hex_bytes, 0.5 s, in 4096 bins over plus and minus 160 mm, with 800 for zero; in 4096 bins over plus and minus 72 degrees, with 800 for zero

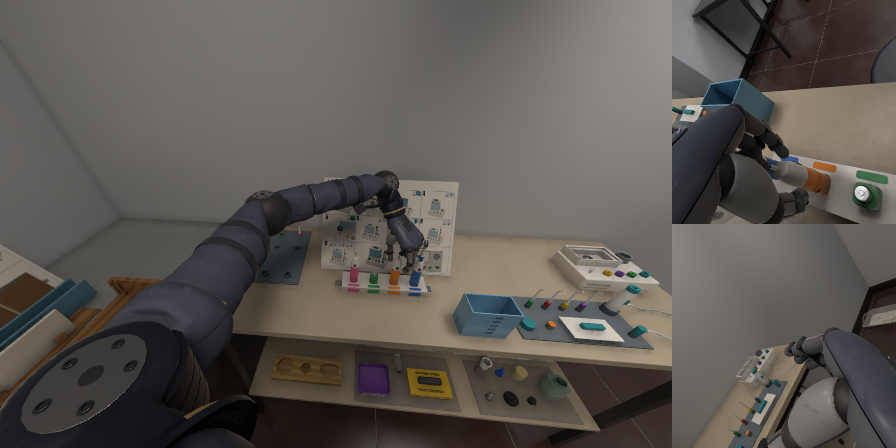R 550 279 -127, -14 21 97, 99 -3 15, 96, tips 15 -12 123, 21 106 124, 4 106 125, -13 107 122, -28 104 102. L 175 459 449, 0 100 2, -58 -1 82, 22, tips 18 -21 124, 15 -72 125, 7 -45 68, -10 -41 61, -22 -40 54. Base. Head 36 36. Camera 569, 0 59 81, 100 0 0

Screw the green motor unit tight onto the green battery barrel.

80080080080080080000080080080080080080080080080080080080080080080080280D644800800800C267F17FD80080080080080080C83980380A82780F80483C800800800800800
